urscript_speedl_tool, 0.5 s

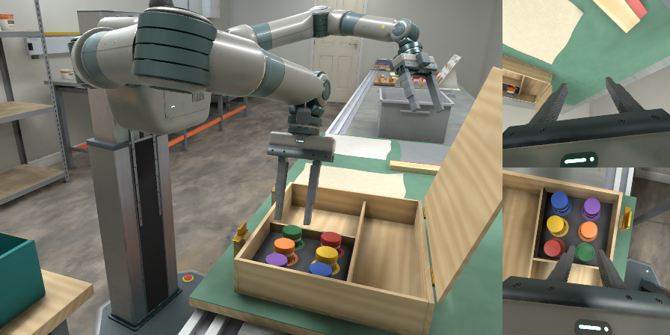R 87 357 685, -12 94 -33, -94 0 34, 49. L 520 214 1102, 15 79 -59, 92 10 38, 85. Base. Camera 447, 0 35 94, 100 -1 0

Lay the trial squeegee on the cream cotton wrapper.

speedl(in_tool([-0.004, 0.002, -0.084, 0.00, -0.13, 0.00]), a=5) # right
rq_move(158) # right
speedl(in_tool([0.070, 0.079, 0.023, -0.22, 0.35, -0.45]), a=5) # left
rq_move(80) # left
set_base([0.000, 0.000, 0.000])
